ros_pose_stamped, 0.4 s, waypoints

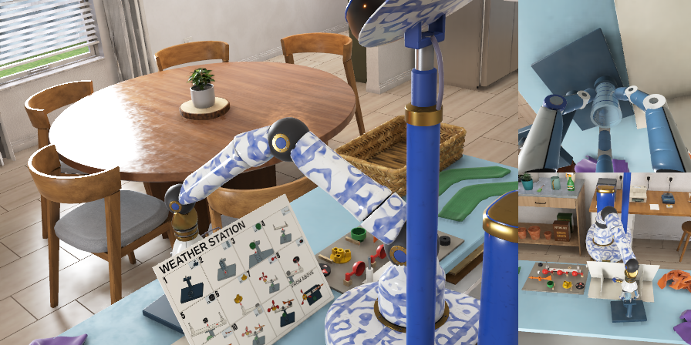R 578 190 80, 0 -2 -100, -69 72 -2, 33, tips 0 -22 147, 22 13 146, -22 13 146. Base. Camera -583 975 1048, 67 -60 -43, -70 -71 -10
pose: {position: {x: 0.5783, y: 0.1904, z: 0.0803}, orientation: {x: 0.373, y: -0.928, z: 0.010, w: 0.005}}
gripper: {position: 0.0327}
thumb: {thumb_x: 0.0000, thumb_y: -0.0224, thumb_z: 0.1465}
index: {index_x: 0.0222, index_y: 0.0127, index_z: 0.1462}
middle: {middle_x: -0.0217, middle_y: 0.0128, middle_z: 0.1462}
base: {forward: 0.0000, left: 0.0000, turn_left: 0.000}

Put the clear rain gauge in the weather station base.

pose: {position: {x: 0.5783, y: 0.1901, z: 0.0783}, orientation: {x: 0.373, y: -0.928, z: 0.011, w: 0.005}}
gripper: {position: 0.0374}
thumb: {thumb_x: 0.0000, thumb_y: -0.0254, thumb_z: 0.1468}
index: {index_x: 0.0249, index_y: 0.0141, index_z: 0.1463}
middle: {middle_x: -0.0244, middle_y: 0.0142, middle_z: 0.1463}
base: {forward: -0.0001, left: 0.0000, turn_left: 0.000}
